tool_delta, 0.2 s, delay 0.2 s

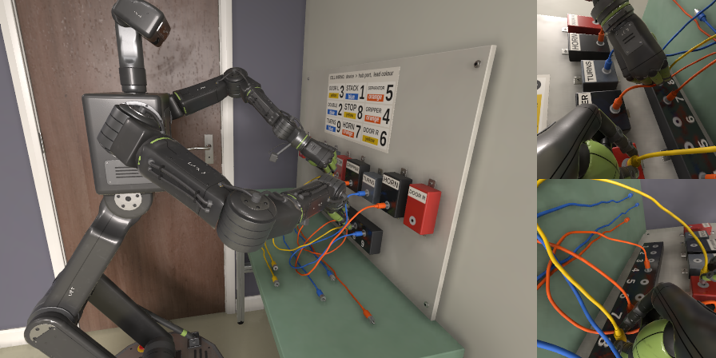R 246 390 829, 64 75 17, -25 0 97, 2, tips 14 34 125, 16 58 126, 7 44 66, -10 42 58, -22 41 53. L 216 269 964, 57 71 41, -56 -3 83, 3, tips 10 -29 125, 20 -50 125, 7 -45 63, -10 -43 55, -22 -42 51. Base. Camera 497, 1 29 96, 100 -2 0

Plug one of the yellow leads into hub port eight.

R498500502500500500498t502510498i502490497m500500500r500500500l500500501 L498499500498508502497t509483496i500515493m500501501r500501500l501500501 B500500500
